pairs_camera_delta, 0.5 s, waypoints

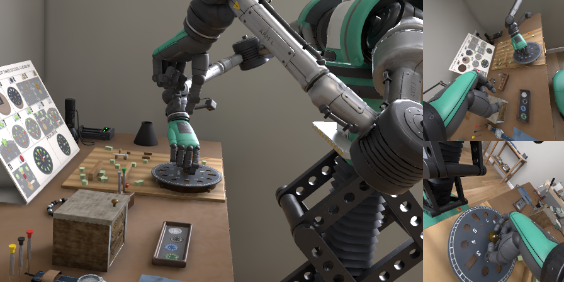R -67 85 1189, -11 96 24, 38 27 -89, 17, tips 17 24 107, 17 69 108, 7 43 74, -10 40 66, -21 39 59. L -49 -66 790, -10 96 26, 59 26 -77, 13, tips 15 -27 125, 15 -67 126, 7 -44 74, -10 -40 66, -22 -39 60. Base. Camera 1206, 10 -96 -26

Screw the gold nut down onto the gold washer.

R: position x=+2 y=+1 z=-1 rotation rx=+6.9 ry=-62.2 rz=-16.6 grip=+1 thumb thumb_x=+0 thumb_y=+0 thumb_z=+0 index index_x=+0 index_y=+0 index_z=+0 middle middle_x=+0 middle_y=+0 middle_z=+0 ring ring_x=+0 ring_y=+0 ring_z=+0 little little_x=+0 little_y=+0 little_z=+0 | L: position x=+0 y=+0 z=+0 rotation rx=+0.0 ry=+0.0 rz=+0.0 grip=-1 thumb thumb_x=+0 thumb_y=+1 thumb_z=+0 index index_x=+0 index_y=+0 index_z=+0 middle middle_x=+0 middle_y=+0 middle_z=+0 ring ring_x=+0 ring_y=+1 ring_z=+0 little little_x=+1 little_y=+0 little_z=+0 | base forward=+0 left=+0 turn_left=+0.0
